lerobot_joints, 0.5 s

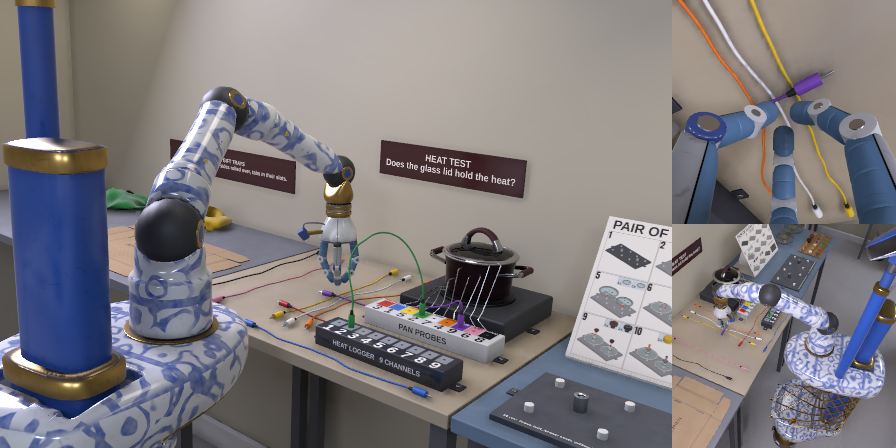R joints -26 54 -44 84 39 58 -53, 596 -27 53, -1 -4 -100, 90 44 -2, 13, tips 0 -14 147, 12 7 147, -13 7 146. Torso joints 561. Base. Camera -822 -814 590, 84 48 -24, 50 -87 4
{"j1.pos": -25.6, "j2.pos": 53.9, "j3.pos": -44.2, "j4.pos": 84.3, "j5.pos": 38.5, "j6.pos": 58.1, "j7.pos": -53.4, "grip.pos": 9, "thumb_x.pos": 0.0, "thumb_y.pos": -14.4, "thumb_z.pos": 146.8, "index_x.pos": 12.5, "index_y.pos": 7.0, "index_z.pos": 146.5, "middle_x.pos": -12.5, "middle_y.pos": 6.9, "middle_z.pos": 146.4, "t1.pos": 560.8, "forward.pos": 0.0, "left.pos": 0.0, "turn_left.pos": 0.0}

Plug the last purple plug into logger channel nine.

{"j1.pos": -25.7, "j2.pos": 53.8, "j3.pos": -44.2, "j4.pos": 84.8, "j5.pos": 38.8, "j6.pos": 57.2, "j7.pos": -53.2, "grip.pos": 15, "thumb_x.pos": 0.0, "thumb_y.pos": -19.4, "thumb_z.pos": 146.8, "index_x.pos": 24.5, "index_y.pos": 14.0, "index_z.pos": 146.5, "middle_x.pos": -16.6, "middle_y.pos": 9.9, "middle_z.pos": 146.4, "t1.pos": 560.8, "forward.pos": -0.1, "left.pos": 0.1, "turn_left.pos": 0.0}
